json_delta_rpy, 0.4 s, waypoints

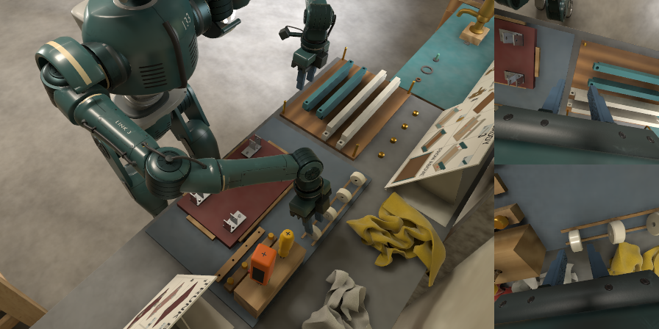R 592 17 74, 30 0 -96, -2 100 0, 35. L 324 314 195, 0 -2 -100, -1 100 -2, 40. Base. Camera 754 -457 963, -37 45 -81, 75 66 2

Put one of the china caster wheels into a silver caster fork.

{"right": {"position": {"x": -0.1, "y": 0.2, "z": -20.9}}, "left": {"position": {"x": 0.0, "y": -0.1, "z": 0.0}}, "base": {"forward": 0.1, "left": 0.0, "turn_left": 0.0}}
